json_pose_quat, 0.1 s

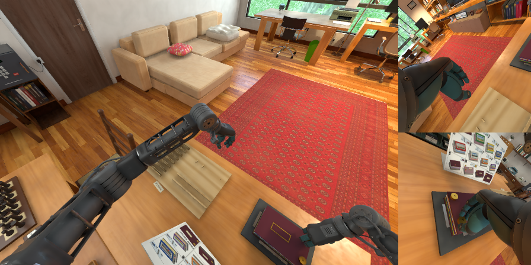R 464 -356 79, 1 -1 -100, -51 86 -1, 17, tips 15 28 124, 24 60 126, 6 59 125, -10 43 55. L 646 73 280, -2 3 -100, -73 69 3, 20, tips 15 -29 125, 24 -64 126, 6 -65 125, -10 -41 66. Base. Camera 233 28 818, 62 24 -75, 36 -93 0
{"right": {"position": [0.464, -0.356, 0.079], "rotation": [0.002, -0.265, 0.964, -0.004], "gripper": 0.017, "thumb": [0.015, 0.028, 0.124], "index": [0.024, 0.060, 0.126], "middle": [0.006, 0.059, 0.125], "ring": [-0.010, 0.043, 0.055]}, "left": {"position": [0.646, 0.073, 0.280], "rotation": [0.004, 0.396, -0.918, -0.015], "gripper": 0.020, "thumb": [0.015, -0.029, 0.125], "index": [0.024, -0.064, 0.126], "middle": [0.006, -0.065, 0.125], "ring": [-0.010, -0.041, 0.066]}, "base": [0.000, 0.000, 0.000]}

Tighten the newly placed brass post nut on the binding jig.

{"right": {"position": [0.464, -0.358, 0.077], "rotation": [0.001, -0.033, 0.999, -0.004], "gripper": 0.002, "thumb": [0.017, 0.041, 0.121], "index": [0.023, 0.052, 0.123], "middle": [0.005, 0.053, 0.122]}}
